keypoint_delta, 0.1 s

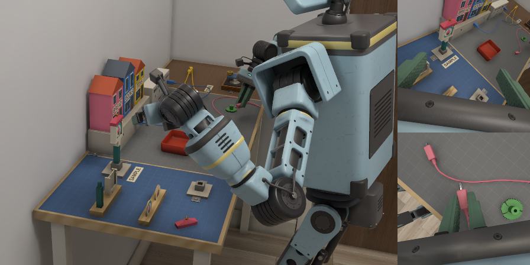R 209 765 1889, -35 89 -28, -63 -1 77, 13. L -65 562 1271, -29 50 82, 91 -12 39, 110. Base. Camera 836, 3 43 90, 100 -7 0

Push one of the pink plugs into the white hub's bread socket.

R496494553506500498517500474 L500500500 B500500500
